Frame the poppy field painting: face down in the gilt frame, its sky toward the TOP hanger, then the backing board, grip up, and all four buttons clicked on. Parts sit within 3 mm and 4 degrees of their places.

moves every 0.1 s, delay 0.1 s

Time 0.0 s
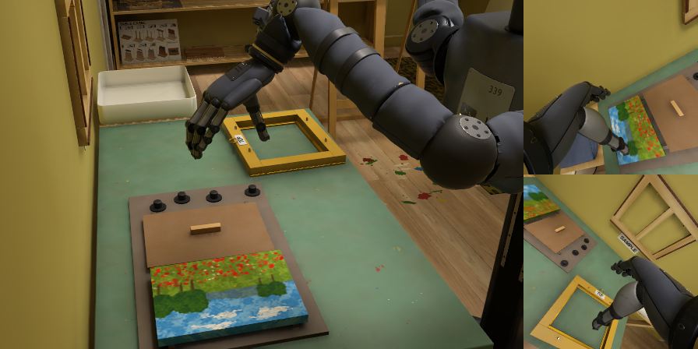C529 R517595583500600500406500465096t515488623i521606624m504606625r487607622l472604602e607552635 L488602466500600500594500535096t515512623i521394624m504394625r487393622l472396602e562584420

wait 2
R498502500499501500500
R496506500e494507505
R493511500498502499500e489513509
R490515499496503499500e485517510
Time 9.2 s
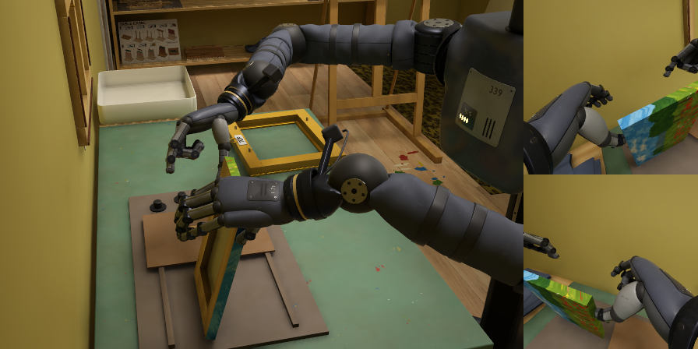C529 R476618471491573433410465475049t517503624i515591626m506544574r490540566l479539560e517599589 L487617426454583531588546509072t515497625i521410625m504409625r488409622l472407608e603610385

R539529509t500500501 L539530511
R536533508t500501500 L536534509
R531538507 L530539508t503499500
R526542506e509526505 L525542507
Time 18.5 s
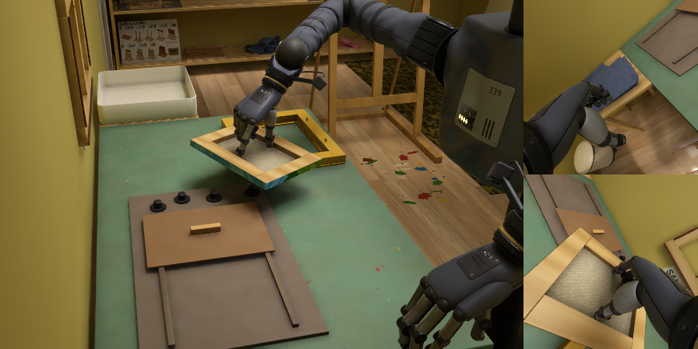C529 R498646553489599505428496431056t515499626i515598626m506544574r490540566l479539560e555590637 L555628385499600500598500518072t515497625i521410625m504409625r488409622l472407608e658593380

R512500552501513502500
R512500552501513502500i500535480
R513501552501513502500
R513501552501513502500t501464484e557526504
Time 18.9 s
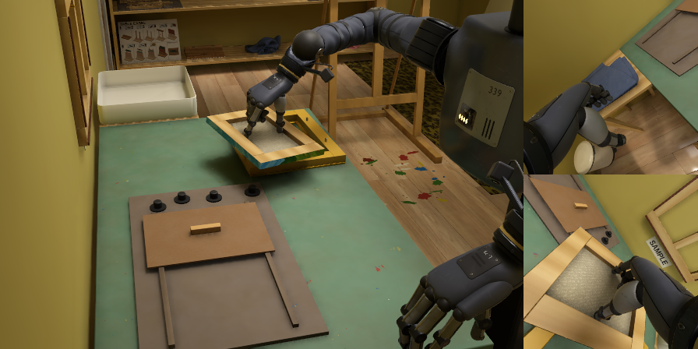C529 R503646575487599508416493447056t516500626i515599626m506544574r490540566l479539560e579602645 L555628386499600500598500518072t515497625i521410625m504409625r488409622l472407608e658593380

R513500552500513502500e554525498
R512500551500513502500e549520495
R511501547501512502500t501464484e543514494
R510501540501511502500e534509493
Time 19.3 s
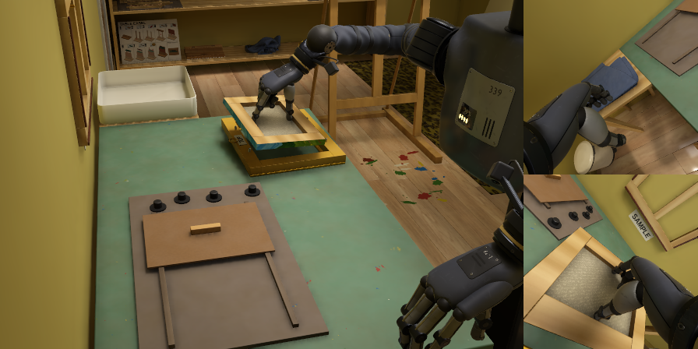C529 R509647598486598510407490464056t516499626i515599626m506544574r490540566l479539560e603613645 L555628386499600500598500518072t515497625i521410625m504409625r488409622l472407608e658592380

R507504527500507501500t502464484i501535480e521506494
R503508514500504500500i501535480
R500507505
hold
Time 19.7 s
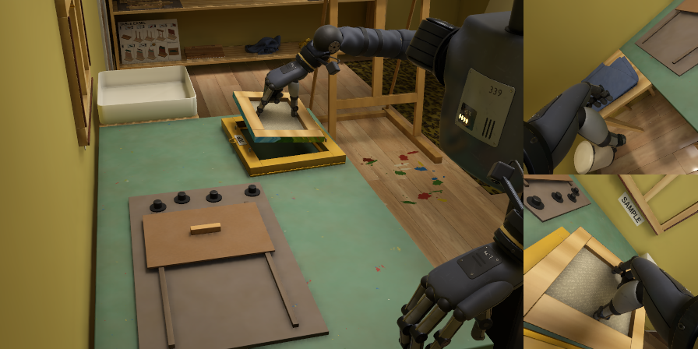C529 R511649608485598512404489473056t517500626i516599626m506544574r490540566l479539560e613616642 L555628386499600500598500518072t515497625i521410625m504409625r488409622l472407608e658592380

Rt500464484
R501499499i500535480
hold
Ri499535480
Ri499535480
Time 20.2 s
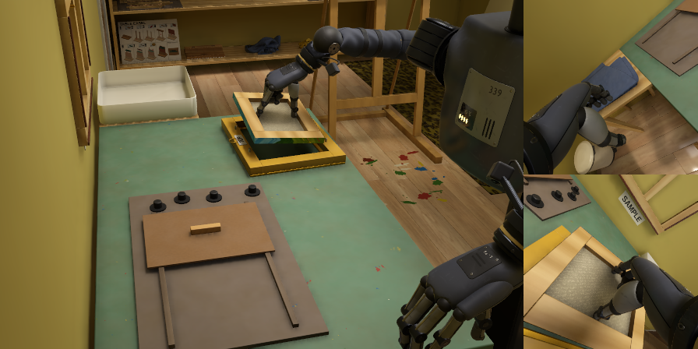C529 R511649608485598512404489473056t517500626i516599626m506544574r490540566l479539560e613616642 L555628386499600500598500518072t515497625i521410625m504409625r488409622l472407608e658592380

Ri499535480
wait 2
Rt500464485
Ri500535480
hold
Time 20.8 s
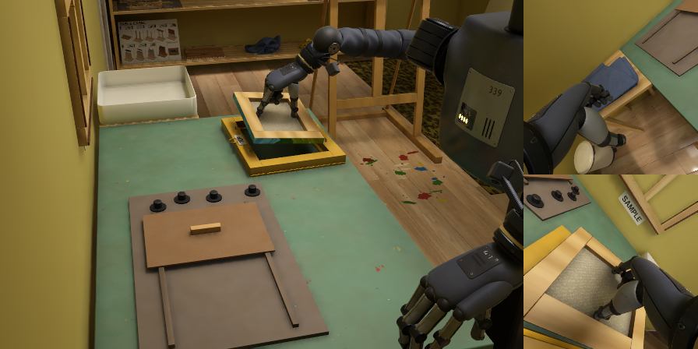C529 R511649608486598512404489473056t517500626i515599626m506544574r490540566l479539560e613616642 L555628386499600500598500518072t515497625i521410625m504409625r488409622l472407608e658592380

Rt500463485
Rt500462484
Ri501535480
Rt500461483
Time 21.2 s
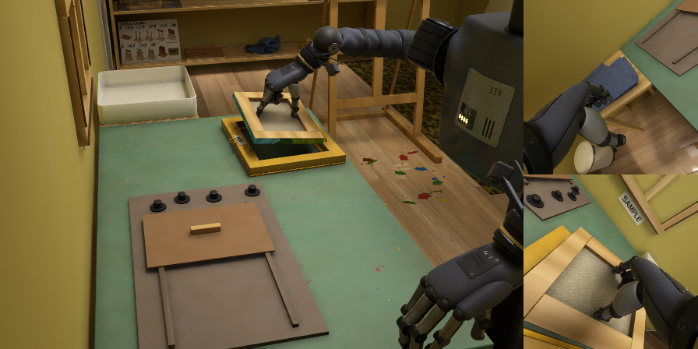C529 R511649608486598512404489473056t516500626i515599626m506544574r490540566l479539560e613616642 L555628386499600500598500518072t515497625i521410625m504409625r488409622l472407608e658592380

Rt500460482
Rt500459481
hold
R500500500t501459480
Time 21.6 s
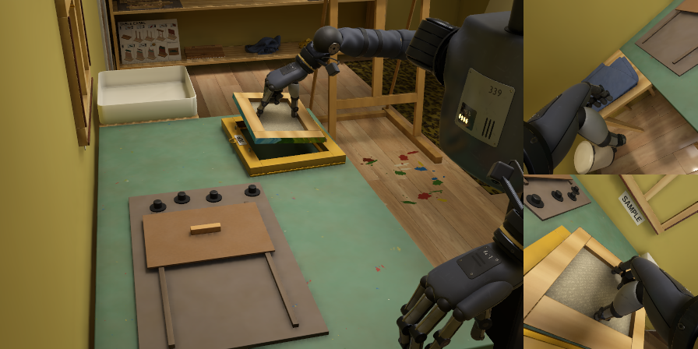C529 R511649608486598512404489473057t516499626i516598626m506544574r490540566l479539560e613616642 L555628386499600500598500518072t515497625i521410625m504409625r488409622l472407608e658592380

R501506499502499500500
R501512499504499499500
R501514499503499499500
R501513499i499537479e503503499
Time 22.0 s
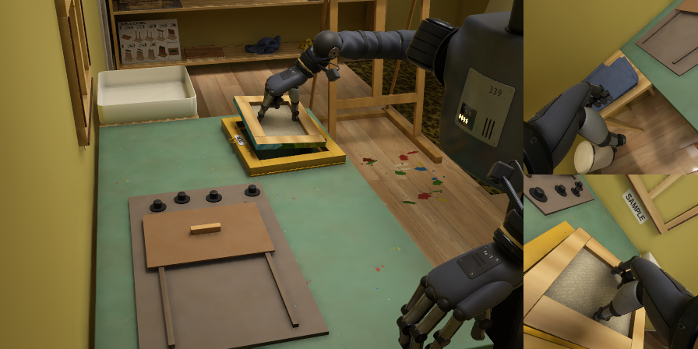C529 R512653608486598516405491471057t517498626i516597626m506544574r490540566l479539560e613615642 L555628386499600500598500518072t515497625i521410625m504409625r488409622l472407608e658592380

R504508500e506505497
R506503500
R506501500500500499500
R505502500501500498500
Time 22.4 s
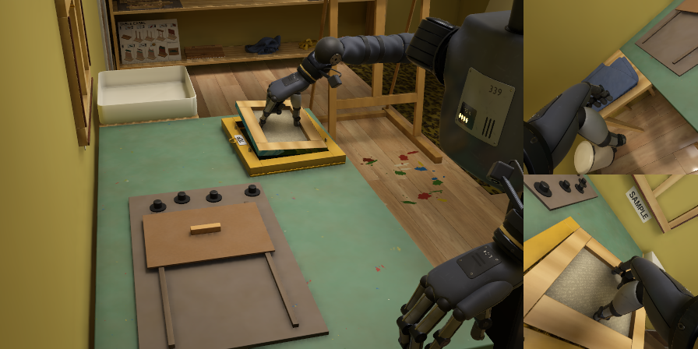C529 R513656608486598516405491471057t516498626i515597626m506544574r490540566l479539560e615616641 L555628386499600500598500518072t515497625i521410625m504409625r488409622l472407608e658592380

R503502500501500496500
R502503499501500495500t500459480
R501504499501500495500i501537480
R501504499501500496500
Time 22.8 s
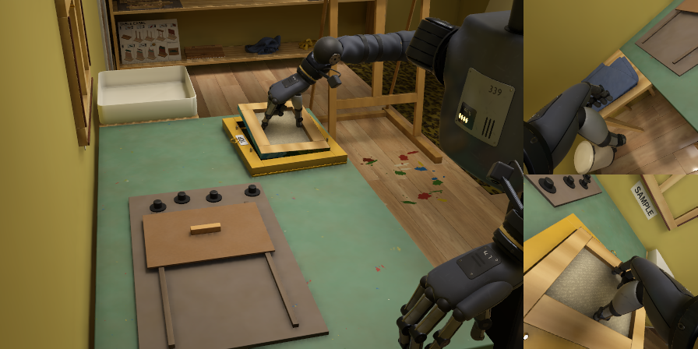C529 R515657608492598517404497471057t516498626i515597626m506544574r490540566l479539560e613615642 L555628386499600500598500518072t515497625i521410625m504409625r488409622l472407608e659592380

R502504498501500497500
R502504497500500497500
R501504497498499498500i501537480
R500505498496500499500
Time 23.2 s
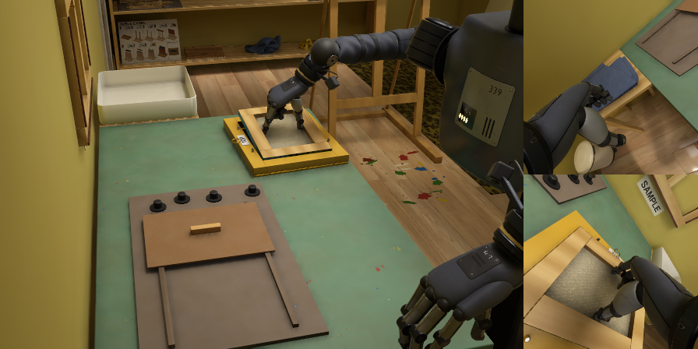C529 R515659607497598517404502471057t516498626i515597626m506544574r490540566l479539560e611613643 L555628386499600500598500518072t515497625i521410625m504409625r488409622l472407608e659592380

R499506500495500499500
R499507500495500499500
R499508501495500499500t500460480e502503499
R500508501495500498500e502504499
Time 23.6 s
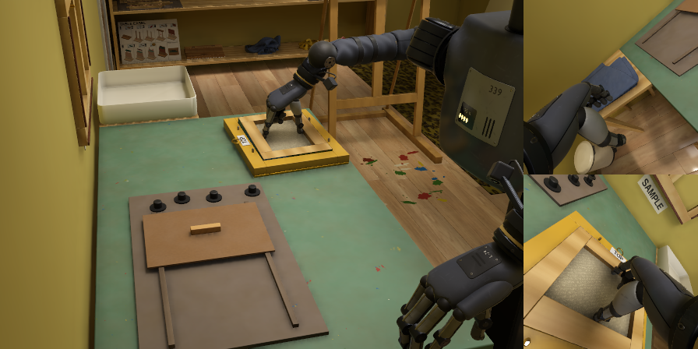C529 R515662606498599511404502471057t516497626i516596626m506544574r490540566l479539560e611613643 L555628386499600500598500518072t515497625i521410625m504409625r488409622l472407608e658592380

R499508502495500499500e502503499
R499507502496500499500e501503499
R500505501e500501500
hold
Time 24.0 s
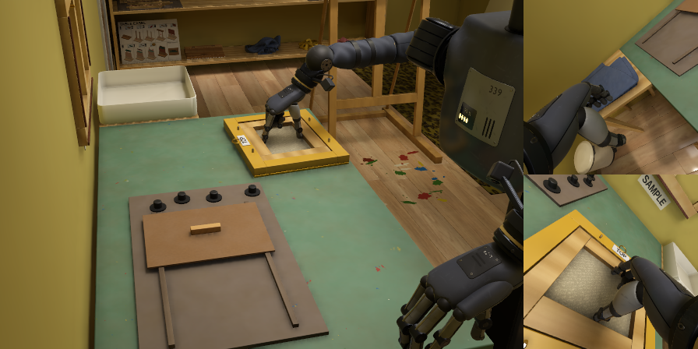C529 R515666607500600504404501471057t516497626i516596626m506544574r490540566l479539560e611615643 L555628386499600500598501518072t515497625i521410625m504409625r488409622l472407608e658592380

R500502501500500499500
Rt501460480
hold
hold
R500501500
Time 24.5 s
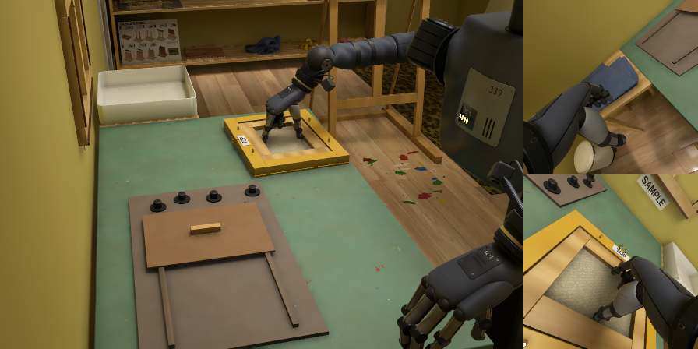C529 R515666607499600503404500471057t516497626i516596626m506544574r490540566l479539560e612615643 L556628385499600500598501518072t515497625i521410625m504409625r488409622l472407608e658592380

Rt500475491i499525490
Rt499493498i499505498
Rt499498499i499500499
Rt499499499i500500499
Rt499501499i500502499
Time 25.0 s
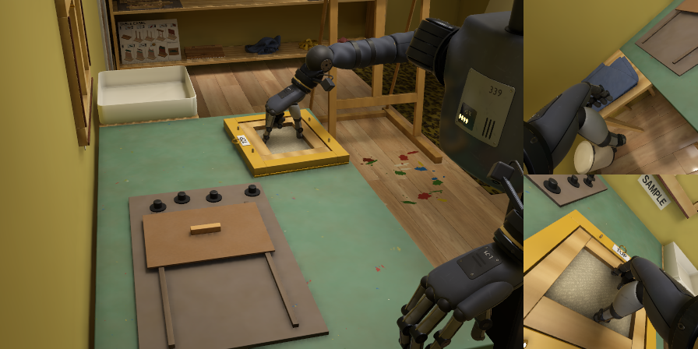C529 R515666607500600504404501471057t516497625i515595627m506544574r490540566l479539560e611615643 L555628385499600500598500518072t515497625i521410625m504409625r488409622l472407608e658592380

Rt499503499
Rt500504501i500502500
Rt501532500i501472501m500500498r500500498l500500498
Rt504557489i504445492m500500497r500500497l501500497
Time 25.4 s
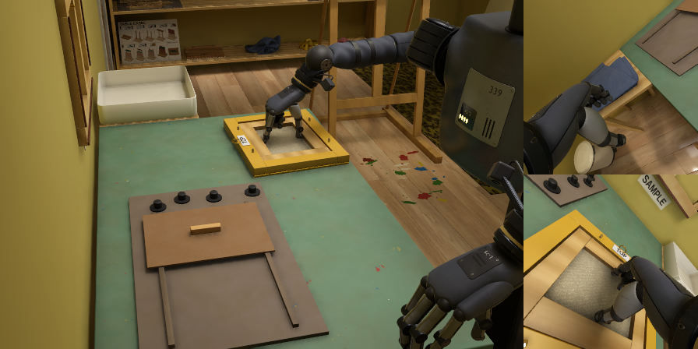C529 R515666607500600504404501471054t515500625i515595627m506544574r490540566l479539560e611615643 L555628385499600500598501518072t515497625i521410625m504409625r488409622l472407608e658592380

Rt506563478i507434481m500500497r500500497
Rt499483501i500512498m500500502r500500502l500500501
Rt497476505i498520501m500500502r500500502
R500500500t498469505i498528502
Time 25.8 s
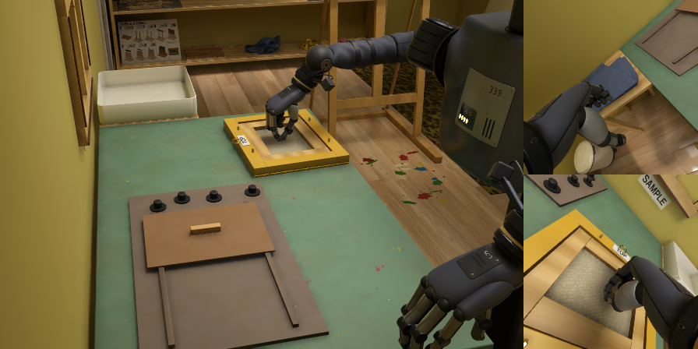C529 R515666607500600503404501471001t516535623i517559624m506544573r490540565l479539558e611615643 L555628386499600500598501518072t515497625i521410625m504409625r488409622l472407608e658592380

Rt499477500i499530499m500500501r500500501
Rt500480500i500534498
R500497500i500529496
R500492500t500502500i500509498
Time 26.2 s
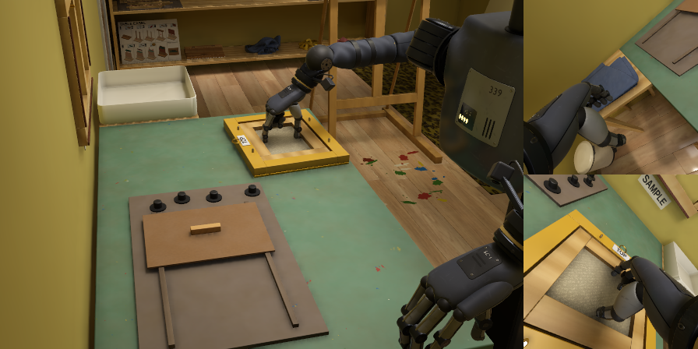C529 R515666607501600504404502471052t515504625i515598625m506544575r490540566l478539559e612615643 L555628386499600500598500518072t515497625i521410625m504409625r488409622l472407608e658592380

R499485500t500499499
R499480500i500496501
R500476500t500496500i500493502e499500500
R500473500i500493502e497500500
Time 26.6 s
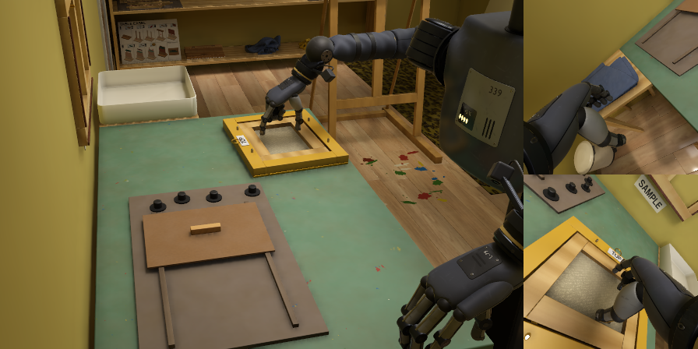C529 R515659607501600504404502471054t515502624i515599624m506544575r490540566l478539559e611613643 L555628385499600500598500518072t515497625i521410625m504409625r488409622l472407608e658592380

R500476500i500495501e497499501
R501483500
R500491500
R500496500
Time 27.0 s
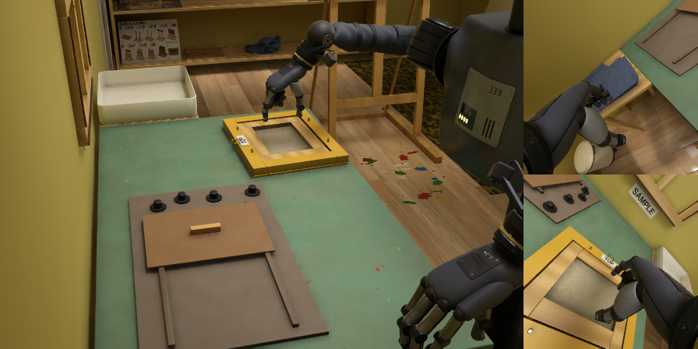C529 R515650607500600504404501471052t515501625i515593625m506544575r490540566l478539559e610613643 L555628385499600500598500518072t515497625i521410625m504409625r488409622l472407608e658592380

hold
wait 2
Rt500499500i501501500m500500502
Rt500495500i503505500m499503517
Rt500491500i506510500m498521540
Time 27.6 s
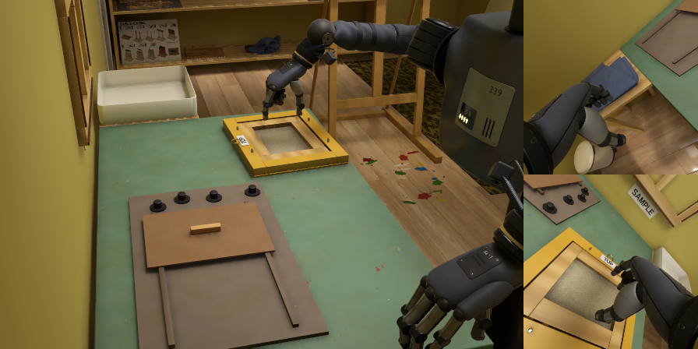C529 R515649607501600504404502471052t515501625i515593625m506544575r490540566l478539559e610613643 L555628385499600500598500518072t515497625i521410625m504409625r488409622l472407608e658592380

Rt500489499i507511499m499544545
Rt501492499m501554532
Rm502543511
Rm501523501
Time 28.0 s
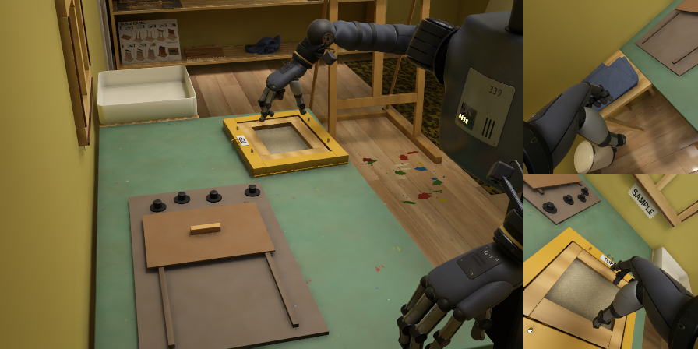C529 R515650607501600504404502471090t515489623i523605625m505583625r490540566l478539559e610613643 L555628386499600500598500518072t515497625i521410625m504409625r488409622l472407608e658592380

Rt500499500
R500500499t500502501i501498501m500499500
R498500494500498500500t500510501i501489501m500489499
R495499487500495500500t500512502i500489501
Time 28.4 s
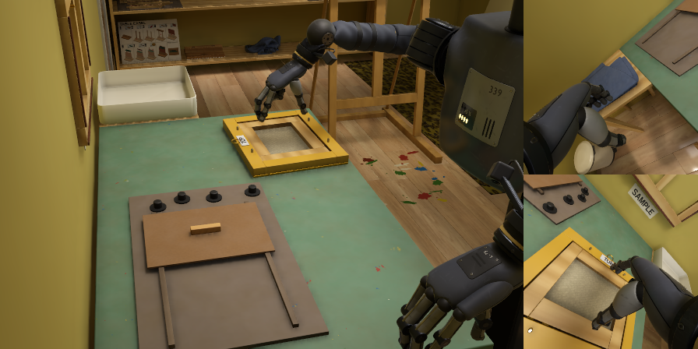C529 R515650607501600504404502471096t515488623i523605625m506605626r490540566l478539559e610613643 L555628386499600500598500518072t515497625i521410625m504409625r488409622l472407608e658592380

R491498476500490500500t499513501i500489500m500489500
R487497466500487500500t499511500i500490500m500488501
R485497459499484500500t500509499i500489499m500488500e462490504
R484496455499483500500t500509500i500490500m500488500e456487502
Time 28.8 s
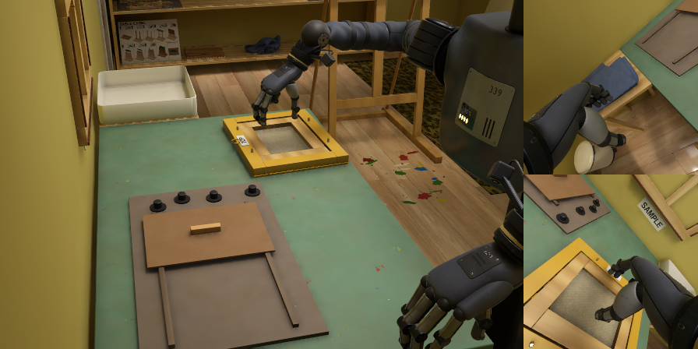C529 R511649597500600504409502459071t515504625i524590626m506590626r490540566l478539559e602610645 L555628386499600500598501518072t515497625i521410625m504409625r488409622l472407608e658592380

R483495454499482500500t500510500i500489500m500488500e451483499
R483496453500482500500t500511500i500488500m500488500e450479497
R483497453500482500500t500509500i500488500m500487500e449477493
R483497453499482500500t500509500i500494500m500494500
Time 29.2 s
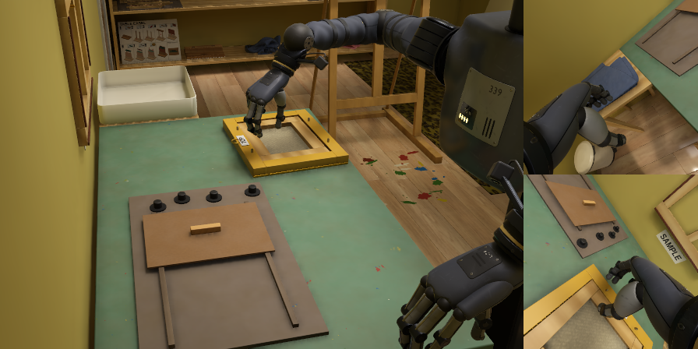C529 R504647577500600503423502436044t515516625i524575626m506575626r490540566l478539559e581603645 L555628386499600500598501518072t515497625i521410625m504409625r488409622l472407608e659592380

R483498454499482500500t500510500i500495500m500495500
R483499454499482500500t501510498i499494499m500494498r500500499
R483500453499482500500t500501500i500498500m500498500r499500500
R483501453499482500500t501511497i499495499m500495498r500500499
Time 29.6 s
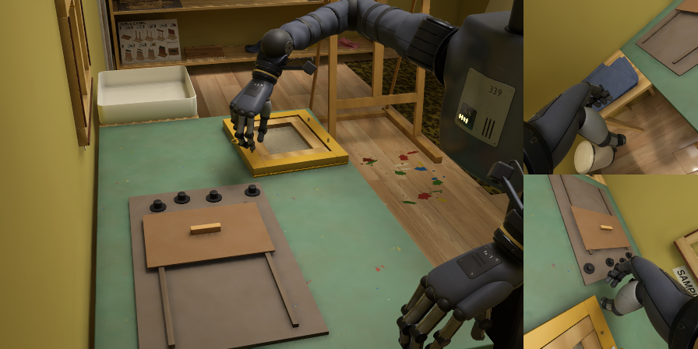C529 R496646557500600503443502418024t515527624i524567625m506566625r490540566l478539559e559592638 L555628386499600500598501518072t515497625i521410625m504409625r488409622l472407608e658592380

R483501454499482500500t503529489i498486495m500487494r500501498l501500498e456480466
R483502454499482500500t500499500i500501500m500502500r500500501l501500500
R483503454499482500500t499489503r500500501l500500501
R483504453499482500500i502508503m500509504
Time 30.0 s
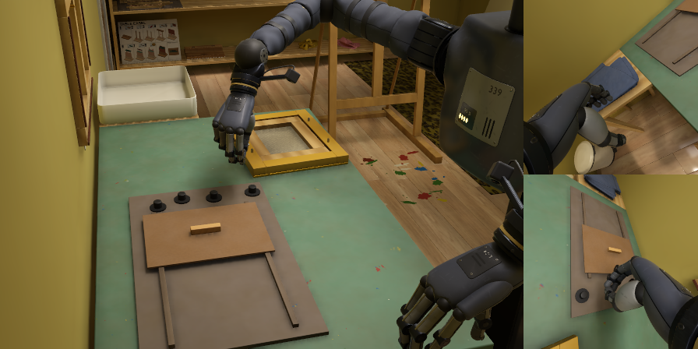C529 R489647537500600502468502405000t517545619i522558623m506557621r490540565l479539558e539583624 L555628386499600500598501518072t515497625i521410625m504409625r488409622l472407608e658592380

R483504453499483500500
R483505454500482500500
R483505454500482500500e473508450
R483505454499482500500e476509446
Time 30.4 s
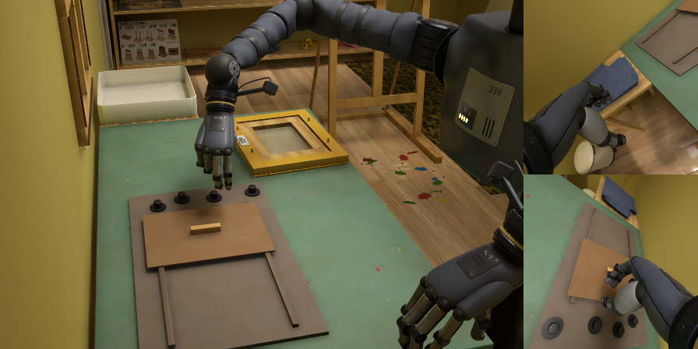C529 R481649517500600501494501400022t515528624i524566626m506566625r490540566l478539560e523584604 L555628386499600500598501518072t515497625i521410625m504409625r488409622l472407608e658592380

R484507458499484501500
R487509464499486501500
R492512477499491500500
R496514491
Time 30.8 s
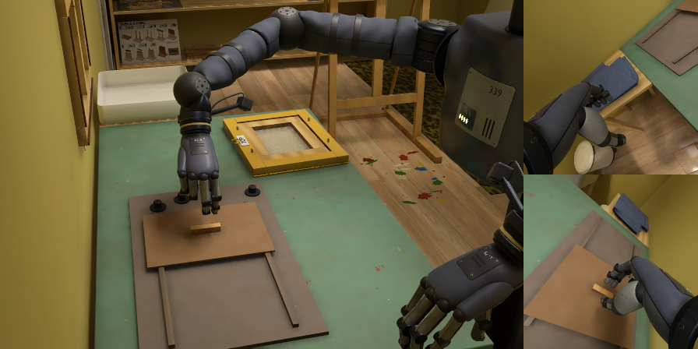C529 R474652498500600500519500402023t515528624i524566626m506566625r490540566l478539560e515589582 L555628385499600500598500518072t515497625i521410625m504409625r488409622l472407608e658592380

R499510500
R500504501500500501500
hold
hold
